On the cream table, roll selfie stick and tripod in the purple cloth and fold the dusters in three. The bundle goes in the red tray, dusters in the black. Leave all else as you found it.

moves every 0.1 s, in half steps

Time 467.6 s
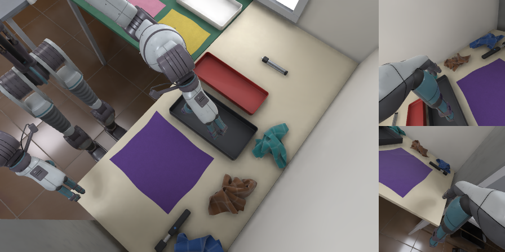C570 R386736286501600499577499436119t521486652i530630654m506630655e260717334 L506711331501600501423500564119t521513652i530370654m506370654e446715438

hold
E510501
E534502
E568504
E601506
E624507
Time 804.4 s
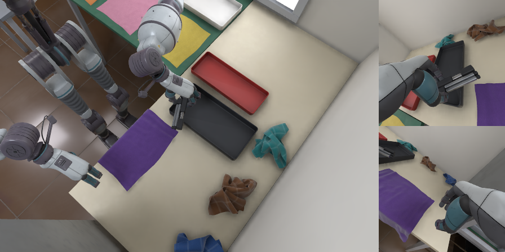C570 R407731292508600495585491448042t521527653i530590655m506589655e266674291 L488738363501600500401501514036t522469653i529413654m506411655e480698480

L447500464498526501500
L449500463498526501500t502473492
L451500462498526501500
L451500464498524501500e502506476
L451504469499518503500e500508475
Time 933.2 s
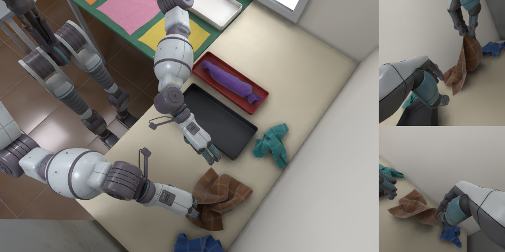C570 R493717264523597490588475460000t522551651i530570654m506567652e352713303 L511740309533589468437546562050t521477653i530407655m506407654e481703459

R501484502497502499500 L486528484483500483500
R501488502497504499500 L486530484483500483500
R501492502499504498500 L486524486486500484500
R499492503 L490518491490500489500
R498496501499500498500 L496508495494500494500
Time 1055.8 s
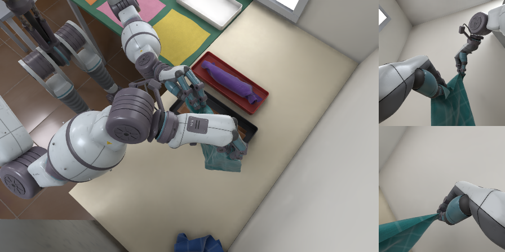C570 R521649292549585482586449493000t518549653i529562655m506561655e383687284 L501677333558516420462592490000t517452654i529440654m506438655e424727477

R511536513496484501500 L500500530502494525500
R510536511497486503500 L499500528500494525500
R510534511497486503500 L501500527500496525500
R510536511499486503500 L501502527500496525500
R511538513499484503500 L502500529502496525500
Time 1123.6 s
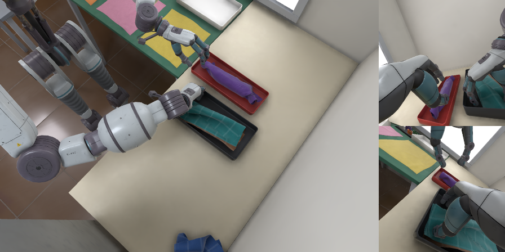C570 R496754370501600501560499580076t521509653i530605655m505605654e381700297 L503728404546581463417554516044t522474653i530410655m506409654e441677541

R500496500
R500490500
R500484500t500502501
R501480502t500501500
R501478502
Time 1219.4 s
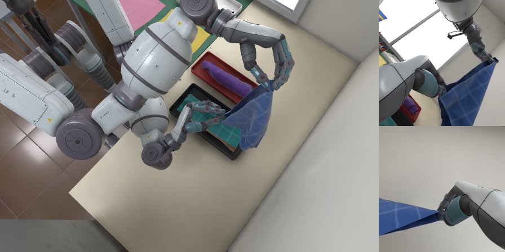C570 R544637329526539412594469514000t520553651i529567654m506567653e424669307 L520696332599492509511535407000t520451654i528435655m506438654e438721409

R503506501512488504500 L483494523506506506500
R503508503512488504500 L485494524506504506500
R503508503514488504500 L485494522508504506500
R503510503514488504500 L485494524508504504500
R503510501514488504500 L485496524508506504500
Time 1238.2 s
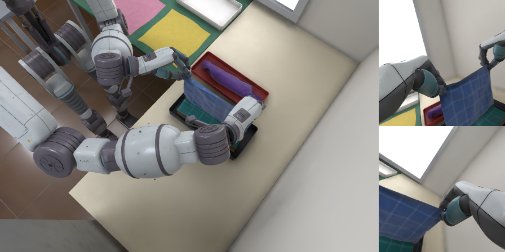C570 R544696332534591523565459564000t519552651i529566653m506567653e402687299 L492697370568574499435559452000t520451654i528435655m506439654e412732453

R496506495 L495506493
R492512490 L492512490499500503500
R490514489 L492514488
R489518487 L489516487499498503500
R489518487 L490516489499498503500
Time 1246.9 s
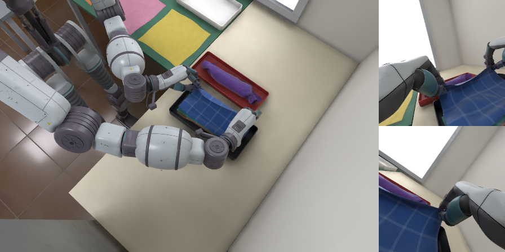C570 R555737345545581538556441559000t520552651i529566653m506567653e408697319 L503738382567574506440559446000t520451654i528435655m506439654e408730470

R492512490 L494510494
R492512488 L494510494
R492512488 L493510492
R491510486 L492508490
R489508487 L492508488
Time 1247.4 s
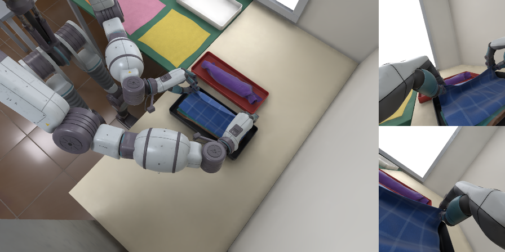C570 R552740342546581538556441559000t519552651i529566653m506567653e406697319 L501741380567574506440559446000t520451654i528435655m506439654e407730469

R489508487 L492508488
R489508487 L490508489
R489508487 L490508489
R489508487 L490508489
R490508489 L492508490500498500500
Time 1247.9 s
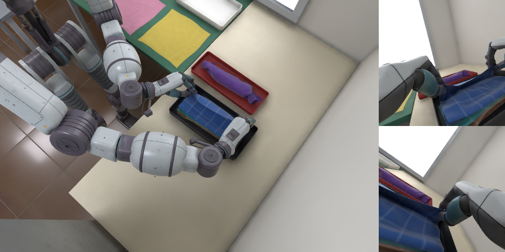C570 R550742339546581538556441559000t520552651i529566653m506567653e404699318 L498743377567574506440559446000t520451654i528435655m506439654e405731467

R490508489499500503500 L492508490499498503500
R490506489495500504500 L492506488498498505500e500502489
R489506487493500505500 L492506488496500508500e499502490
R491506486494500506500 L492506488496500508500
R490508489496500506500 L492506488496500508500
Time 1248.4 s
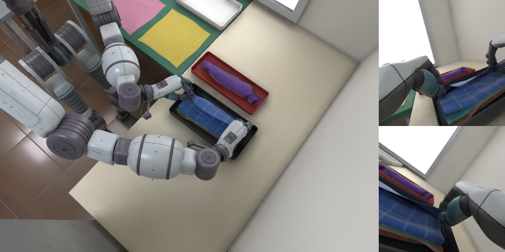C570 R547744336543584535558445561000t519552651i529566653m506567653e402699315 L496745374564577505438555444000t520451654i528435655m506439654e404731464

R492504488496500506500 L492504488496498506500
R490506489494500506500 L492506490494498508500
R492506488494500506500 L490508491494498508500
R492506488495500504500 L492506490496500508500
R492506490495500504500 L492506490498500505500
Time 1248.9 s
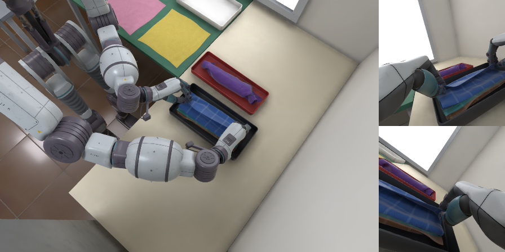C570 R544746333539587530560451563000t519552651i529566653m506567653e400698312 L494747371559581502435548441000t520451654i528435655m506439654e401732460

R494504494 L495504493
R497500497 L497502497499500503500
hold
hold
hold
R499500498499498503500 L499500498498498501500
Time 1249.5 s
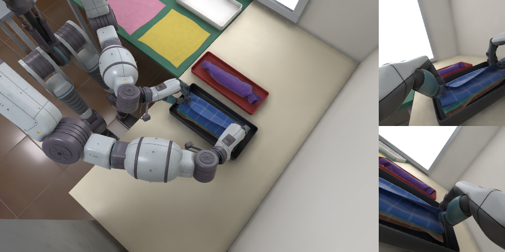C570 R544746332538588529561452564000t519552651i529566653m506567653e400698311 L493747370557582502435547441000t520451654i528435655m506439654e401732459

R498502494497498503500 L498502494499498503500
R495502491497498503500 L495502493498498505500
R492506490497498503500 L493504492498496505500
R492504490495498504500 L493502492498496505500
R492502490495498504500 L495502491498496505500
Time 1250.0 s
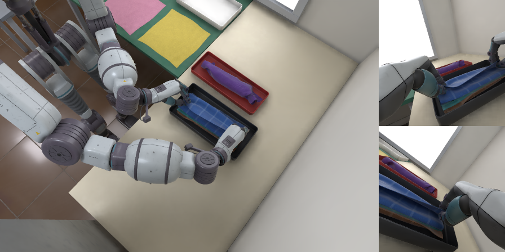C570 R543747330535590527561456566000t519552651i529566653m506567653e400697309 L492748369555584501435544438000t520451654i528435655m506439654e399732456

R492504490496498506500e501488485 L495502491498496507500
R493506492496496506500 L493504492498496507500
R495502491 L495502493498498505500
R496502495497498503500 L496502495
L497502499499498503500
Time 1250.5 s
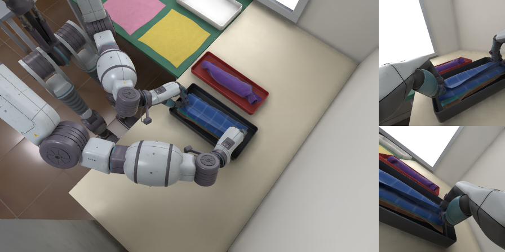C570 R541748328531592525561461569000t519552651i529566653m506567653e400695307 L490748367551586501434540436000t520451654i528435655m506439654e398732452

R500498500
hold
hold
hold
hold
hold
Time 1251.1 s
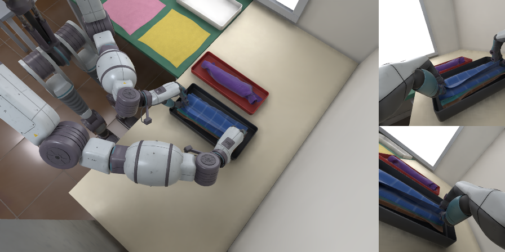C570 R540748328531592524561461569000t519552651i529566653m506567653e400694306 L490749367550586501434539435000t520451654i528435655m506439654e397732452

R503496503501500497500 L503496501501502497500
R505492507503500497500 L504492505501502496500
R508488510505500496500 L505488509502502493500e514500516
R511484513506500494500 L508486512502502493500
R512484515506500494500 L511484513503502490500
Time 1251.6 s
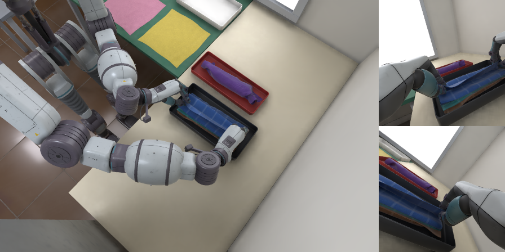C570 R542745330534590528560456567000t519552651i529566653m506567653e400695308 L492746369554584502435543437000t520451654i528435655m506439654e400732455

R512484515506500494500 L508484512503502490500
R511482513506500494500 L508484510503502490500
R511482513506500494500 L508484512503502490500
R512484515505500496500 L510484516
R512486517503500497500 L510486516502500495500
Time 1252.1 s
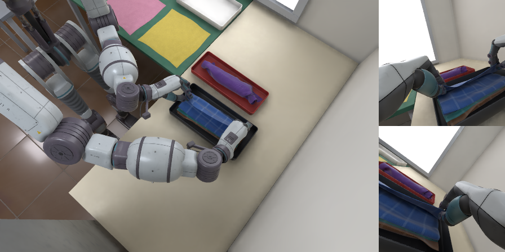C570 R545741333538587532558451565000t519552651i529566653m506567653e402696310 L494742371560580503438549439000t520451654i528435655m506439654e402732459

R515486518 L512488517501500496500
R516488520502500499500 L512488517
R516486520 L513488519
R514488521 L512488517
R513488519 L513488519
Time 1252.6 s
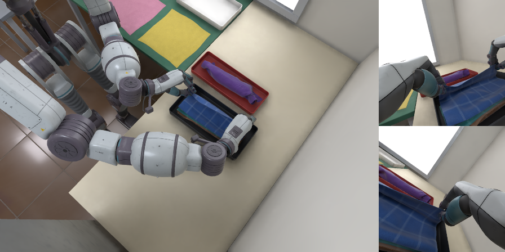C570 R549738338538586533558450565000t519552651i529566653m506567653e405695312 L497739376562579503438550439000t520451654i528435655m506439654e403731462

R514488521 L512486517
R516486520 L513488519e512498517
R514488523 L512488517
R513492519 L512490517
R513494519 L510492516
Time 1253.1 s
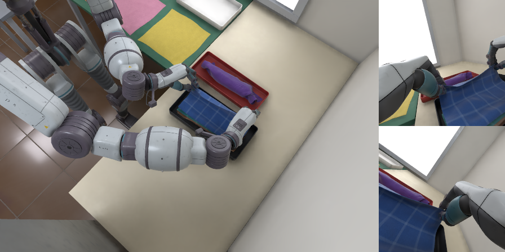C570 R553735344538586533558450565000t519552651i529566653m506567653e408694315 L501736381561579503438550439000t520451654i528435655m506439654e405731466

R512496517 L510496516
R510498518 L509498514
R510498518 L509500514
R510498516e510492503 L507500514
R510498516e510488499 L507500514
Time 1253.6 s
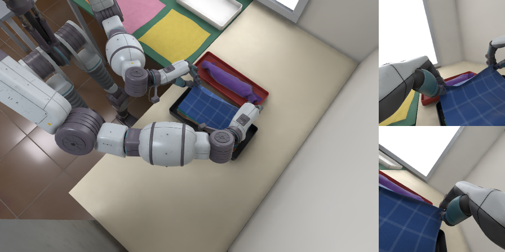C570 R555734348538586533557450565000t519552651i529566653m506567653e410693317 L503735384562579503439550439000t520451654i528435655m506439654e406730469

R510500516e509488497 L507500514
R510500518e510490499 L507500514
R510502516e510490499 L507500514
R512498515e512488498 L508498512
R512498515e512488498 L508500512
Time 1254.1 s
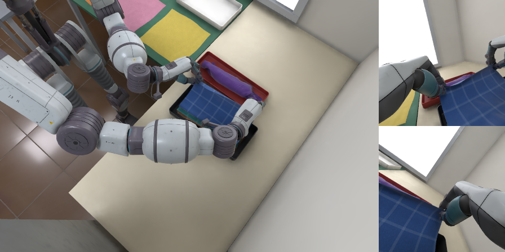C570 R558734352538586533557450565000t519552651i529566653m506567653e413690316 L505735388562579503439550439000t520451654i528435655m506439654e406730472

R509500514e509490497 L506500511
R506500511e507490495 L505500509
hold
hold
hold
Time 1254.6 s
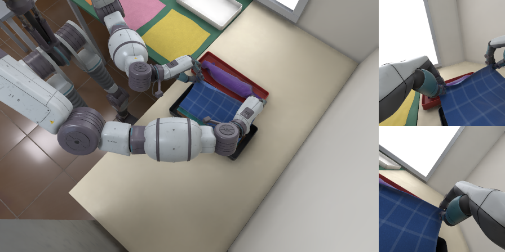C570 R559734354538586533557450565000t519552651i529566653m506567653e414688315 L506735389562579503439550439000t520451654i528435655m506439654e407729473

R500500500
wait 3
R499502496 L499502498502500499500
R495506493501500497500 L497504497
R492510490505500496500 L495508493503500497500
R490512489507500495500 L493512492504500494500
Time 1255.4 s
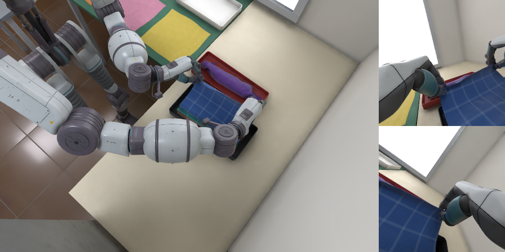C570 R558735353540585534557448564000t519552651i529566653m506567653e413689316 L505736388562578504439551440000t520451654i528435655m506439654e407729473

R491512486507500495500 L492512490506500494500
R490512484504500494500 L494512489504500494500
R490514484504500494500 L495512491505500496500
R489514487505500496500 L493514492505500496500
R489514487505500496500 L492512490505500496500
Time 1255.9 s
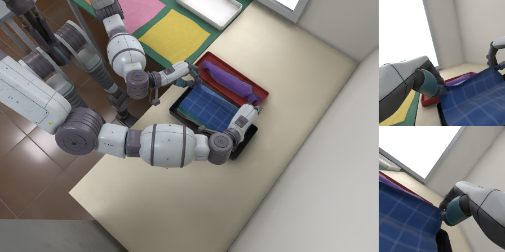C570 R556739350543582538554443562000t519552651i529566653m506567653e410692317 L504739386566575507442557442000t520451654i528435655m506439654e406730472

R490510484 L492512488503500497500e504502494
R490510484 L492508488
R488510485 L492510488
R488508485 L491508486
R488510485 L489510487
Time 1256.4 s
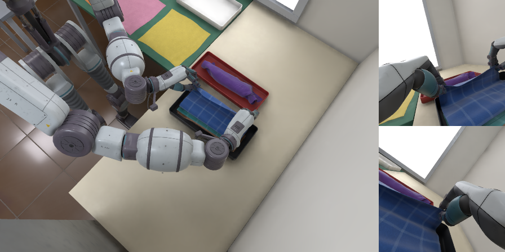C570 R553741346544581539554442561000t519552651i529566653m506567653e408694316 L502741383567574508442559443000t520451654i528435655m506439654e406730469

R489508487502500499500 L489508487
R489508487 L492508488
R489508487499500503500 L491508486
R488508485 L491508486499500503500
R488508485495500504500 L488508485498498505500
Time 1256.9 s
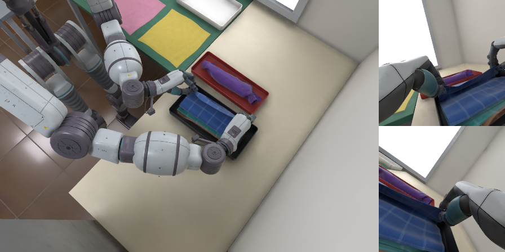C570 R551743342544581539554442561000t519552651i529566653m506567653e406695314 L499743380567574508442558443000t520451654i528435655m506439654e404731467

R488510485493500505500 L488508485496498508500
R491506486493500505500 L488508485495498510500
R491506486494500506500 L491506486495498510500
R489508487494500506500e495488480 L491506486497498510500
R488506485494500506500e495488480 L490506484496498508500
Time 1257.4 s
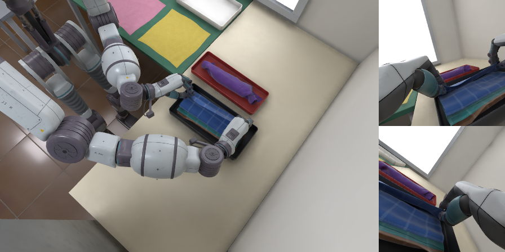C570 R548745339540585534557448564000t519552651i529566653m506567653e404694310 L496746376560579507439552440000t520451654i528435655m506439654e401731461

R488506485496498506500e495492485 L491506486496498508500
R490508489496498506500e496496489 L489508487496498508500
R492506490 L492506490498498507500
R494498489496498501500 L494502489498498505500
R492504490497498503500 L492504490498498505500
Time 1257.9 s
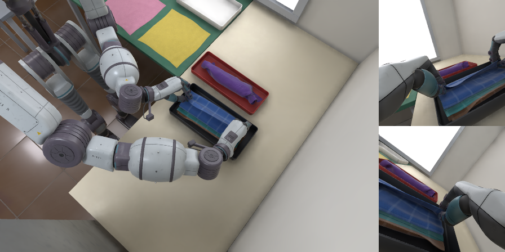C570 R545746336537588531558452566000t519552651i529566653m506567653e403693307 L494747373556583506437547438000t520451654i528435655m506439654e400732457

R492508490 L492504490498498505500
R492504490497500503500 L492502490498498505500e502500487
R493504492 L492504490499498504500
R494502494496498501500 L493504492499498504500
R494504496 L496504495
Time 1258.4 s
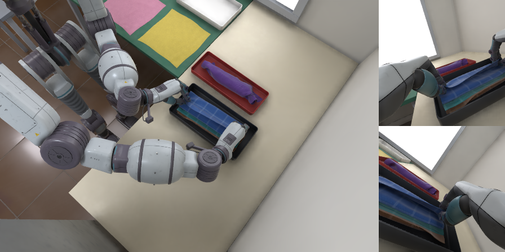C570 R543748333535589529559455567000t519552651i529566653m506567653e402692306 L492748371553585506437544436000t520451654i528435655m506439654e399732454

L499500498
hold
hold
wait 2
R502498499
R503498501 L501500502
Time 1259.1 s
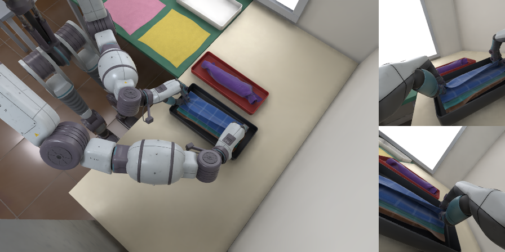C570 R543748333534590529558456568000t519552651i529566653m506567653e402692305 L492748370552585506436543436000t520451654i528435655m506439654e399732453

Rt503508498i500494498m500499500 L503498503t503483494i501512496m500502498
R501500504t502499501i500501500m500502501 L503498503t502490497i502506498m500500499
R503498503t502491502i500507501m500506501 L503498503t501500499i502494501m500494501
R504496505t502492502i500504501m500504501 L503498503t501496499i501500499m500497501
R504496505t502490501i500506501m500505501 L504498505t501498498i500495499m500494501
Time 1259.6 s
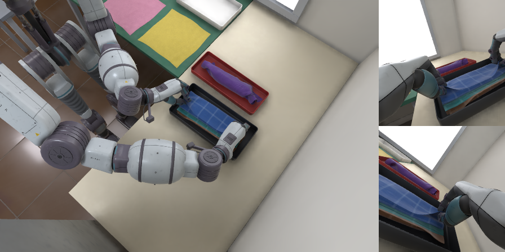C570 R544747333534590529558456568006t521546653i530571654m506572654e402692306 L492748371552585506436543436000t520453654i530436655m506435655e399732454

Rt500497500i500502500m500502500 L503498503t501495498i500494500m500499500
R503498503t500496500i500504500m500504500 L503498503t501500498i500490499m500497500
R503498503t500499500i500501500m500501500 L503496503t501500500i500496498m500499500
R503496503t500496500i500504500m500504500 L503494501t500505501i500497499m500496500
R500494500t500498500i500501500m500502500 L500494500t500505501i500501500
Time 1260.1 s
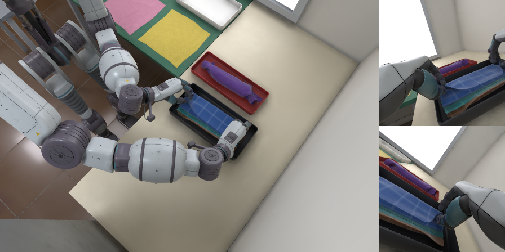C570 R544747334534590529558456568014t521541653i530575655m506575654e403692306 L493747372552585506436543436001t522451653i530428654m506432655e399732454

R499490496t500495500i500505500m500505500 L499490496t500507500i500497501m500494500
R496488495t500498500i500502500m500501500 L497488497t500503500i500500501m500498500
R496486495t500496500i500504500m500504500 L496486495t500505500i500497500m500496500
R496488495t500499500i500501500m500501500 L496488495t500502500i500499500m500498500
R496488495t500497500i500503500m500503500 L496488495t500505500i500496500m500495500
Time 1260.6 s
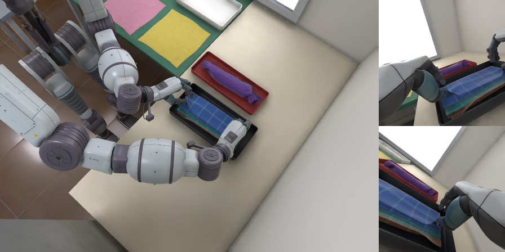C570 R544744334534590529558456568024t521536653i530580655m506580654e402691304 L492744371552585505436543436012t521459653i530426654m506426655e399732453

R496488495 L496488495t500501500i500499500m500499500
R494486494t500497500i500503500m500503500 L495486493t500504500i500496500m500496500
R494484494 L495484491t500506500i500493500m500494500
R493482492i500501500m500501500 L493482492t500506500m500494500
R493480492 L493480492t500501500i500499500m500499500
